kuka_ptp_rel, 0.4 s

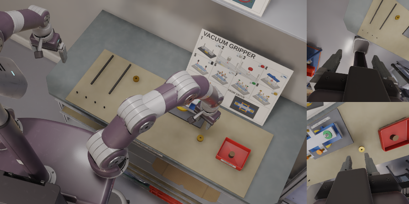R joints 42 45 34 72 1 30 -14, 389 -481 133, 0 1 -100, -47 -88 -1, 41. L joints -8 1 28 102 0 49 7, 396 142 370, 0 0 -100, 0 -100 0, 94. Torso joints 920. Base. Camera -349 -407 1627, 46 9 -88, 25 -97 3

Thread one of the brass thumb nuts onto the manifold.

R: PTP_REL {A1 2.24, A2 8.47, A3 1.57, A4 -4.18, A5 0.10, A6 -5.81, A7 -38.65}
L: PTP_REL {A1 0.06, A2 -0.09, A3 0.03, A4 0.10, A5 0.02, A6 -0.06, A7 -0.08}
